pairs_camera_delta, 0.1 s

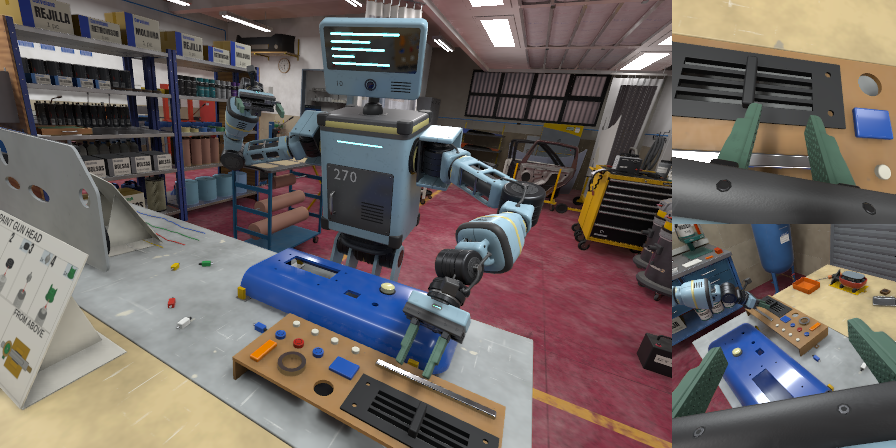R -223 -341 1010, 35 59 -72, -90 2 -43, 110. L 140 250 597, -51 79 -34, -79 -27 55, 41. Base. Camera 479, 8 -94 -33

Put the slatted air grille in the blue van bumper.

R: position x=+0 y=+0 z=+0 rotation rx=+0.0 ry=+0.0 rz=-0.1 | L: position x=+0 y=+20 z=-44 rotation rx=+0.6 ry=-5.0 rz=-2.3 | base forward=+0 left=+0 turn_left=+0.0
